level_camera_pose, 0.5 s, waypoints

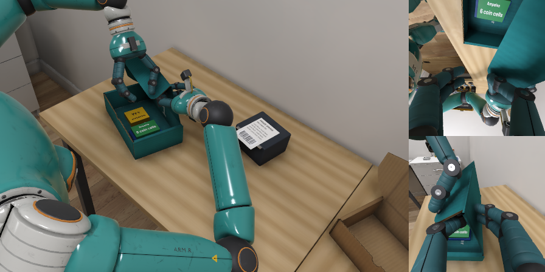R -43 599 747, -47 38 80, 84 -7 54, 3, tips 0 -16 145, 12 2 143, -12 5 146. L -113 567 699, 32 80 -50, 81 4 58, 40, tips 0 27 145, 12 -30 147, -12 -30 147. Base. Camera 768, 6 71 70, 100 -8 0
R489650437453538580584493554003t500500500i500500500m500500500 L472642425532580450581504558040t500500500i500500500m500500500 B500500500

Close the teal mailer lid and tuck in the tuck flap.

R489650437452537580584493554000t500517492i500490495m500489495 L472642425532581450581504558046t500507502
